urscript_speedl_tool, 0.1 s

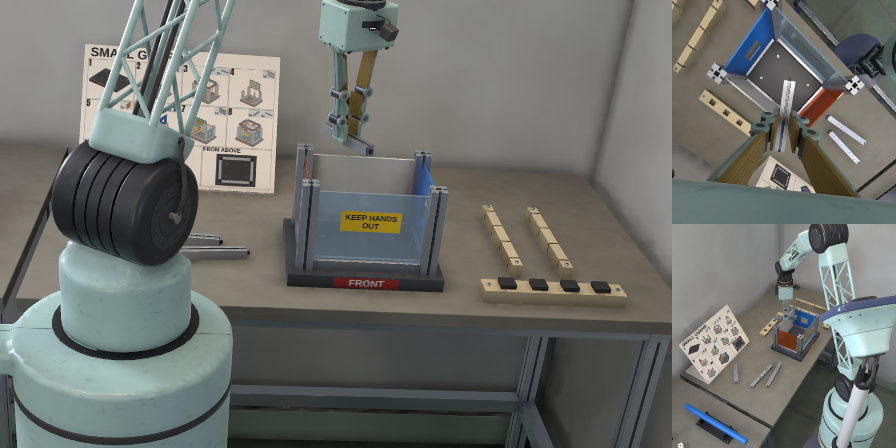R 82 642 1727, 0 100 -2, -79 -2 -62, 19. Base. Camera 888, 4 44 90, 100 -9 0

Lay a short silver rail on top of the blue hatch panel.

speedl(in_tool([0.150, -0.136, 0.000, -0.02, 0.02, 0.67]), a=5)
rq_move(255)
set_base([0.000, 0.000, 0.00])
